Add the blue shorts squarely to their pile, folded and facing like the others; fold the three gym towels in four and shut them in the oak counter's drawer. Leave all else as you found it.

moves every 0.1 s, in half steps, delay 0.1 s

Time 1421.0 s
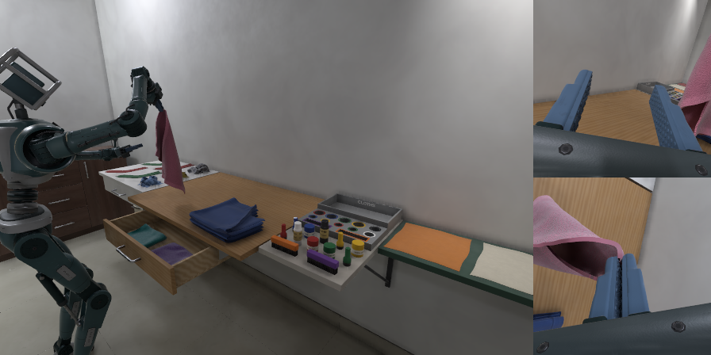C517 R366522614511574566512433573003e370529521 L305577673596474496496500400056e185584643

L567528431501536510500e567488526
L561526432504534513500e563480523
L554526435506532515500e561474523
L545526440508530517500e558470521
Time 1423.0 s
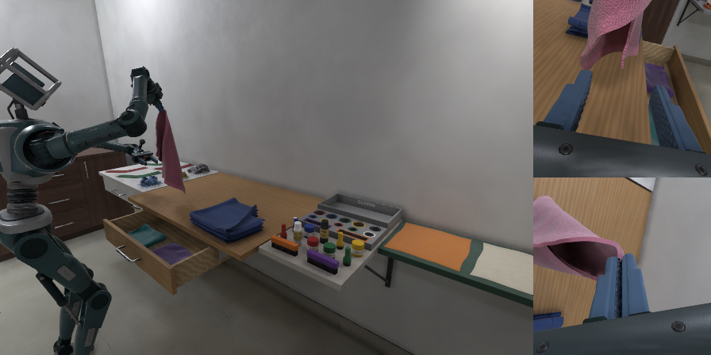C517 R366522614510574566512433573003e370529521 L333596639573521435434500425056e223564655

L519512481500500500492
L524514475
L524514475
L522514477
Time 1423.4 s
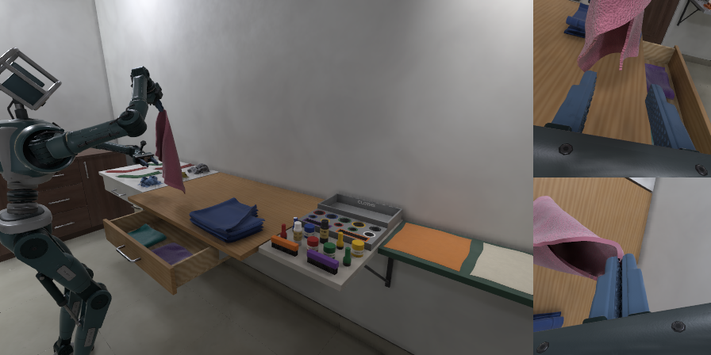C517 R366522614511574566512433573003e370529521 L336598636573521435434500425048e226565654

L522514477502500500500
L524514477
L524514475500502500497
L522514477
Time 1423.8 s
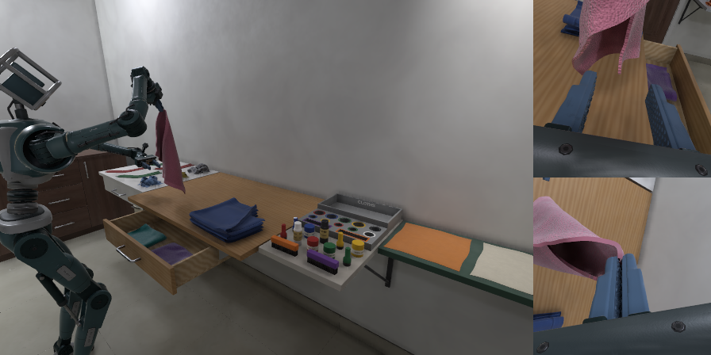C517 R366522614511574566512433573003e370529521 L341601631573521435434500425048e230567653

L522514477
L524514477e524504491
L521514479
L514508488
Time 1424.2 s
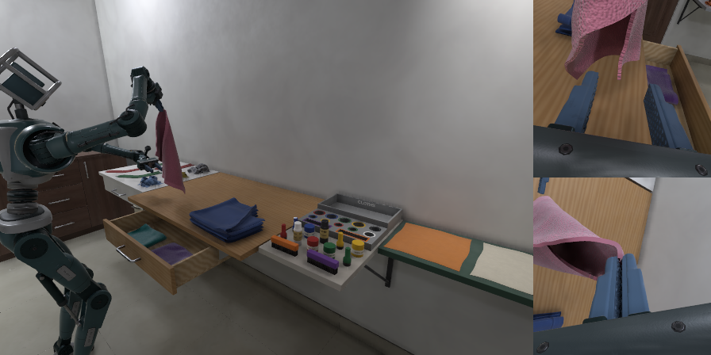C517 R366522614511574566512433573003e370529521 L346604626573521434433500426045e235569651

hold
hold
hold
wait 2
L509504491500500500497
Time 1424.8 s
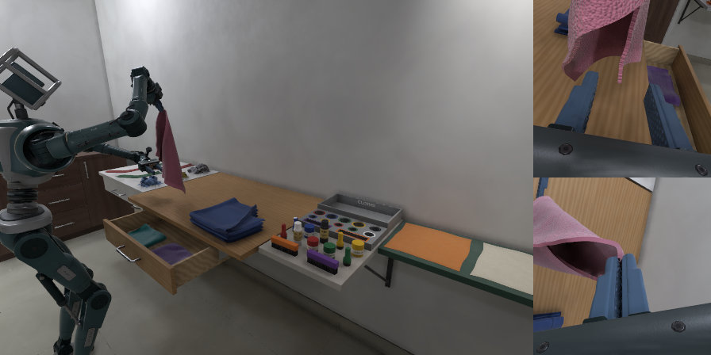C517 R366522614510574566512433573003e370529521 L348605624573521435433500426045e237570650

L519508481500500500494
L524508477
L523506481500500500497
L521506483
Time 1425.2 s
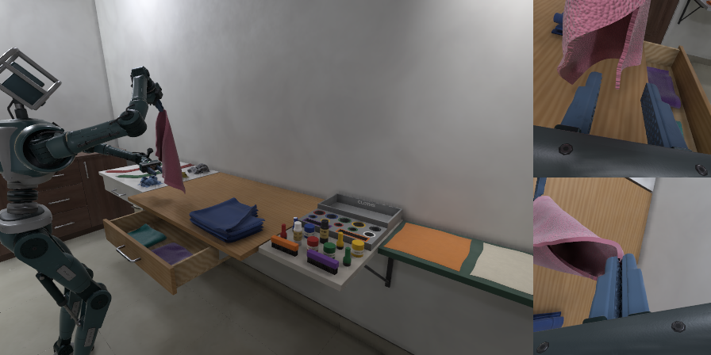C517 R366522614511574566512433573003e370529521 L351606621573521434433500426039e240571648

L519506483502500500497
L516504486
L514504490500500500497
L509502493
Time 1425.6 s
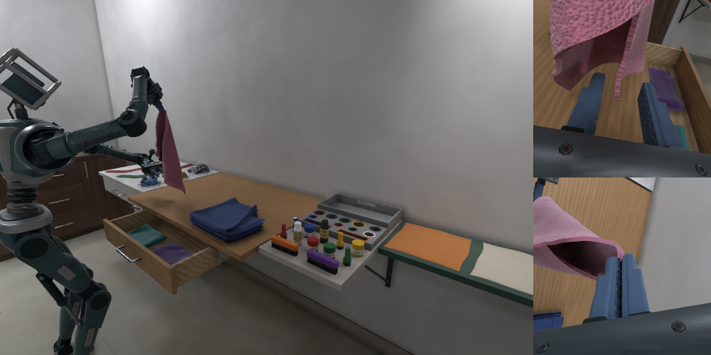C517 R366522614511574566512433573003e370529521 L355607617572521434433500426033e244572646

L505502495
hold
hold
L500500500500500500493
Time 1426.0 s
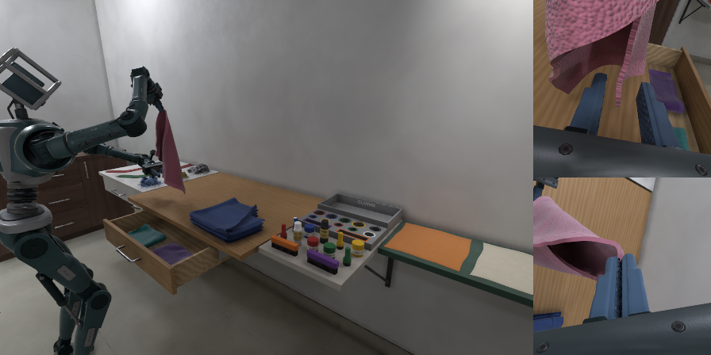C517 R366522614511574566512433573003e370529521 L357608616572521434433500426030e245573645

hold
L500500500500500500492
hold
L500500500500500500494
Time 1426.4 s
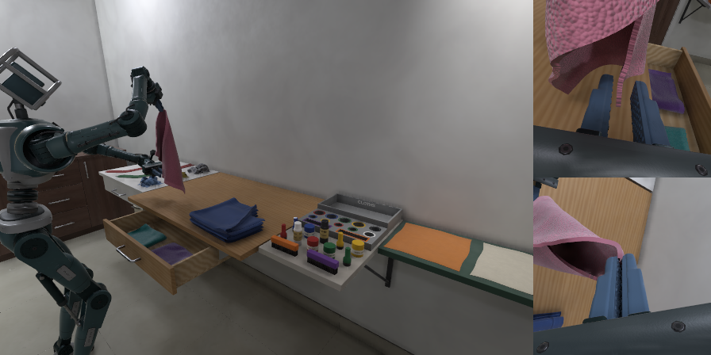C517 R366522614510574566512433573003e370529521 L357608616572521434433500426015e245573645

hold
L500500500500500500495
hold
hold
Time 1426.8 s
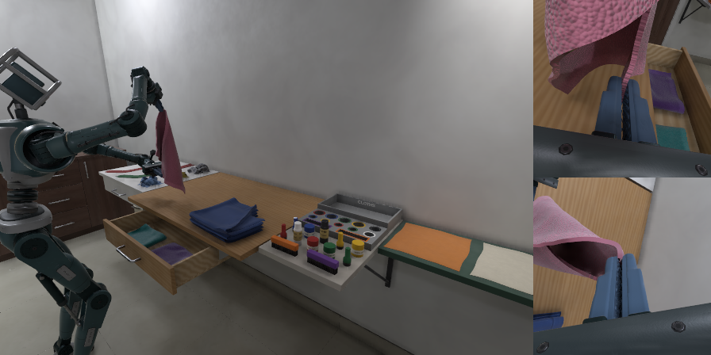C517 R366522614510574566512433573003e370529521 L357608616572521434433500426004e245573645

hold
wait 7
R505504491503510508500 L493498503506498501500
R513506484504522517500 L487496508510494501500
R515508480503526521500 L482496510512494502500
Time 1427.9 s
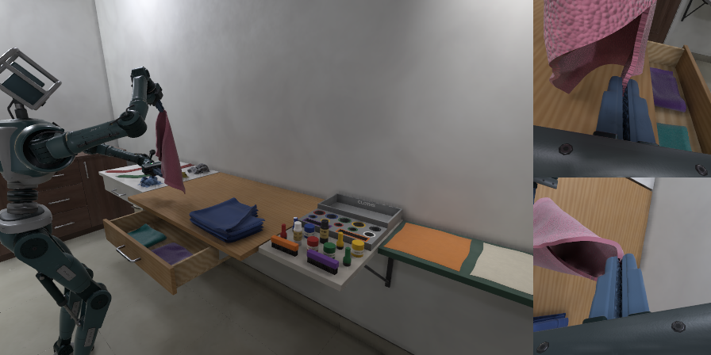C517 R367523613511574566519433572003e370530520 L356607617573523436434502425002e244572646

R513508482503526521500 L483496508514496502500
R513508482505526521500 L483496508514494502500
R515508480505526521500 L484496510514494504500
R515510480505526521500 L485496508512494504500
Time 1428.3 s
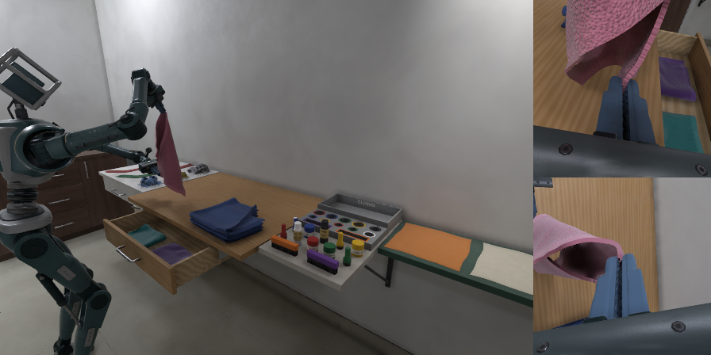C517 R370524609513574566543435563003e372531516 L352607618576530442437508423002e239567650

R513510482505526521500 L485494508512494502500
R513510482505526521500 L485494508514494502500
R513510482503526523500 L485494508514496502500
R513510482503526523500 L487492508514496502500
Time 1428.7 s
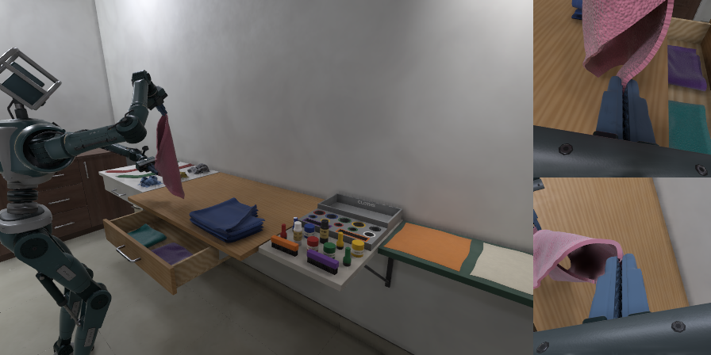C517 R373526605514573567564442551003e373534512 L349605620577537448440515421002e235561652

R513510484505526521500 L487494508514494502500
R513510484505526521500 L487494506514494502500
R511512481505526521500 L487492506512494502500
R513512482505526521500 L487492506512494504500
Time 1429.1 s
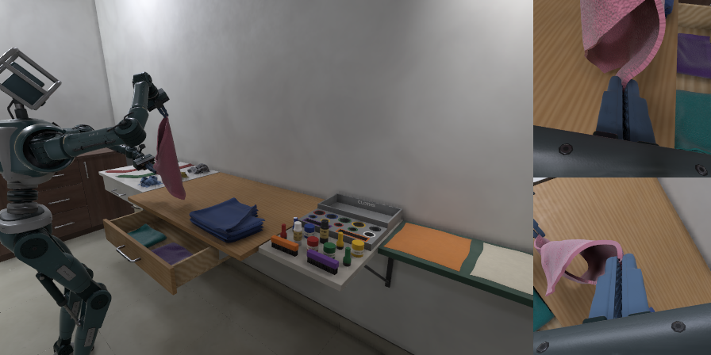C517 R375528601515574566579451537003e374536508 L346604621578542455443521421002e233554654

R513512484505524521500 L487492506514496504500
R513512484505524521500 L487492506514496502500
R511514483505526521500 L487492506514494502500
R511514483505526521500 L487490506512494502500
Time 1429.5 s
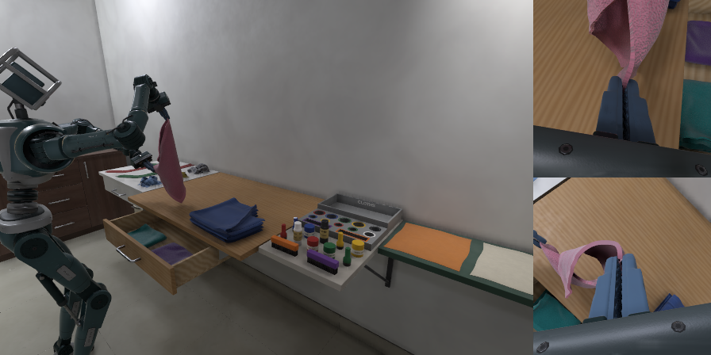C517 R378531597516573566592465517003e374538504 L343603623579549463446528421002e231546654

R511514483507526521500 L487488506512494502500
R511514483507526521500 L487490506514494502500
R511514483505526521500 L487490504514494502500
R511514483505526521500 L489488504514494504500
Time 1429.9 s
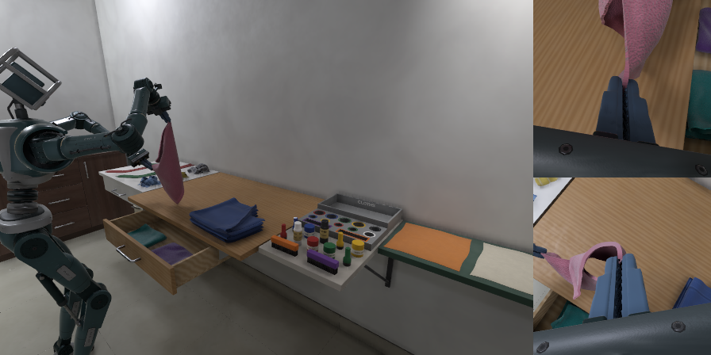C517 R380535593518573566598480496003e375541499 L340600624580553472449535422002e231536653

R511516483505524521500 L489488506514494504500
R511516483507524521500 L489488504512496502500
R511516483507526521500 L489488504512496502500
R508516485505526521500 L489488504514494502500
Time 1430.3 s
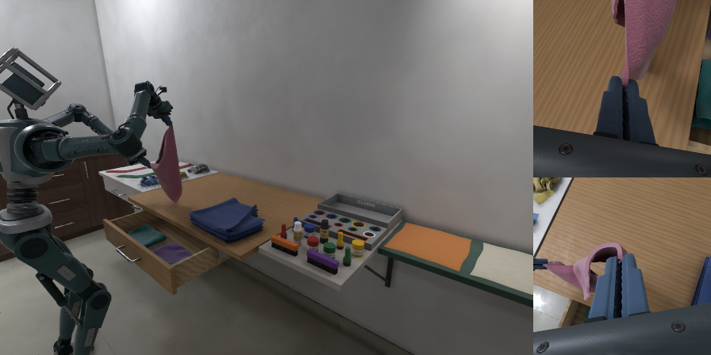C517 R382538590518573566598494480003e375543495 L338598625580556479451541423002e233525650

R508514485505524519500 L489488504514494502500
R505510491504514513500 L493492503508496501500
hold
hold
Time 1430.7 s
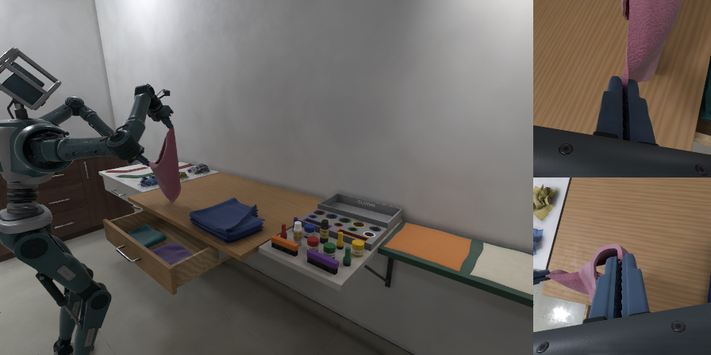C517 R384541587519573566593508464003e374545491 L336596626580559487453546425002e234516645

hold
R503506494503512508500 L496494501506498501500
R508514487506522517500 L492488503512496502500
R511518483507526519500 L490484503514494502500
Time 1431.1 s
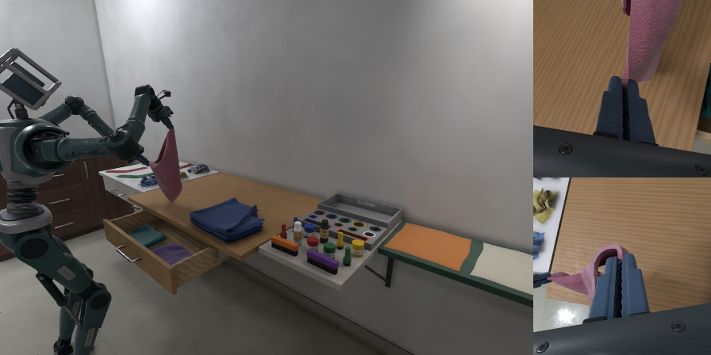C517 R384542587520573566590512459003e374545490 L335595626579560489454548426002e235515644

R511516483507526521500 L491486505514494502500
R508516485507524521500 L491486505514494502500e505470477
R508518485507524521500e494502473 L489486504512494502500e499476482
R506520487507526521500 L489484504512494502500e499476482
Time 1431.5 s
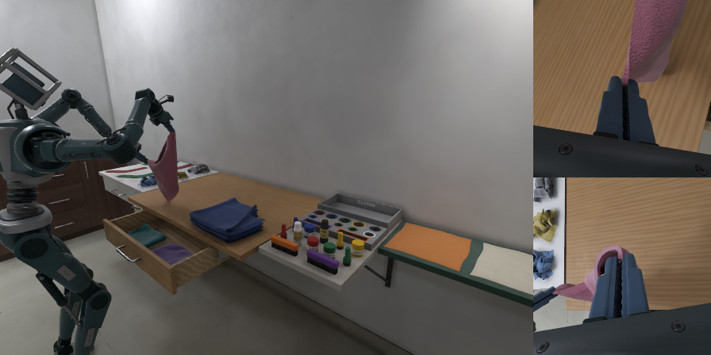C517 R386545584521572566580526446003e373547486 L333593627579561497456554428002e237506638

R506518485507526521500 L490484503514494502500e499478482
R508520487507526519500 L492486503514494502500e501480482
R508518487509526520500 L492486503514494502500e501480482
R506520487509524522500 L493484503514494502500e503478480
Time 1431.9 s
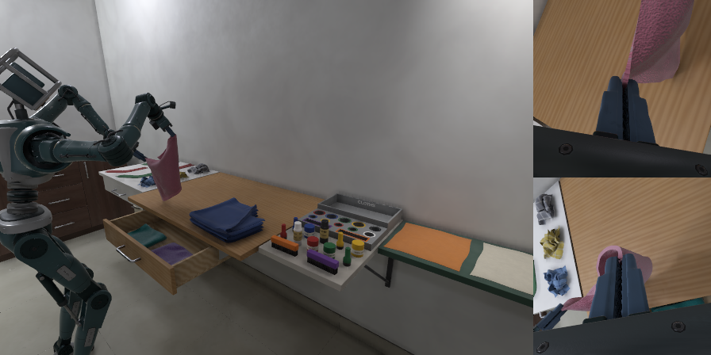C517 R388550580523572566561542433003e372548481 L331589628578562508458561432002e237501634

R506520487507524521500 L492484501512494504500e503478478
R506520487507526521500 L494484501512494502500e504476474
R506520489507526521500 L494484501514496502500e506478473
R506520487507524521500 L494484501514496502500e506478473
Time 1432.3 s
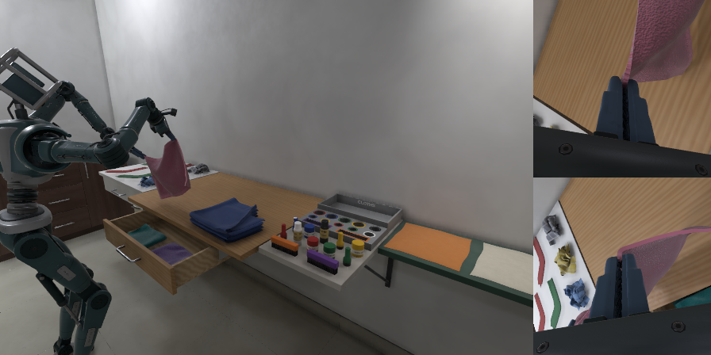C517 R389554578524572566539555426003e371549476 L329586628576562517460566436002e237497630

R506520489509524520500 L496482499514494502500e508478471
R504522488509526520500 L496482499514494502500e509478469
R504520488509526520500 L494482499514494502500e509478465
R504522488509524522500 L494482501512494502500e507478465
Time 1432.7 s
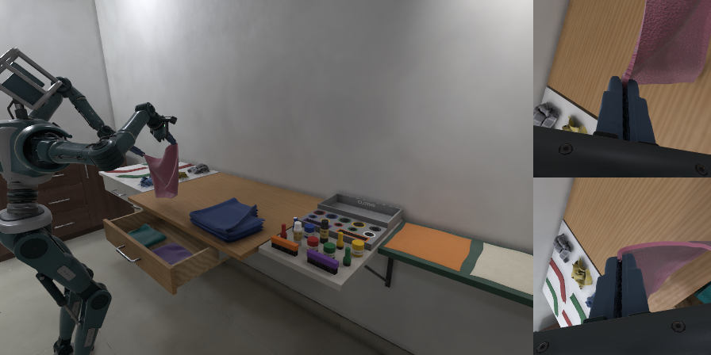C517 R390558575526571566516564425003e369550472 L328582628574562526461572442002e239492623

R504522488509524522500 L496482499512494502500e507480465
R503522490509524522500 L496482499514494502500e507482467
R503522490509524520500 L496482499514494502500e507484469
R503522490507524519500 L496482499514494504500e504486470
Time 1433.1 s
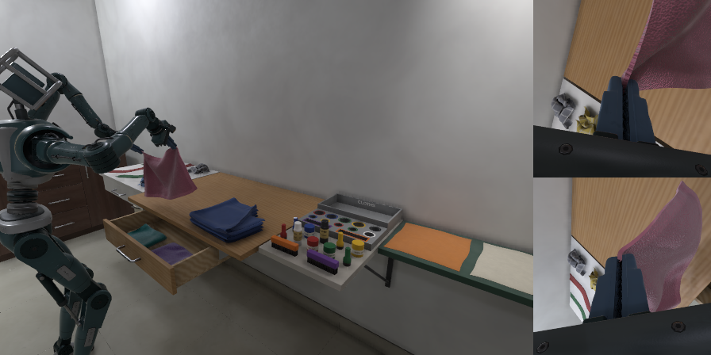C517 R391563573526571566492570429003e367551468 L327579628572560536462576448002e240488616

R504522488507526519500 L496480499514494502500e504486472
R501522490509526522500 L496482499512494502500e504486472
R501522490509524522500 L496480499512494502500e502488472
R501524490509524520500 L494482497514496502500e502490474
